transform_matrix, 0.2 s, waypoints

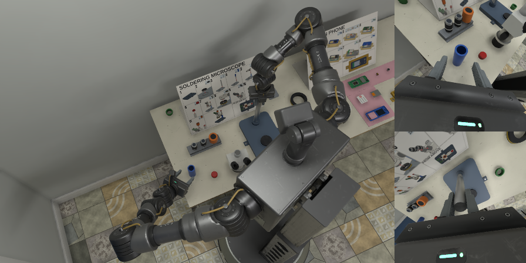R 387 -285 219, 0 -1 -100, -64 -77 0, 24. L 410 191 100, 20 -76 -62, -97 -26 1, 59. Base. Camera -78 464 1704, 34 -27 -90, -70 -71 -6
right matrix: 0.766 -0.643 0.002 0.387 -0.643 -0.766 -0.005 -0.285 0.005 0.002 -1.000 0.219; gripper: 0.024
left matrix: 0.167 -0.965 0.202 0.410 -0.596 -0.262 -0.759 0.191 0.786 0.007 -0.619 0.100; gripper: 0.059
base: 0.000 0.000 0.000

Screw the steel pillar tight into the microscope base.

right matrix: 0.350 -0.937 -0.002 0.387 -0.937 -0.350 0.003 -0.285 -0.003 0.001 -1.000 0.219; gripper: 0.013
left matrix: 0.167 -0.965 0.201 0.410 -0.595 -0.262 -0.760 0.192 0.786 0.007 -0.619 0.100
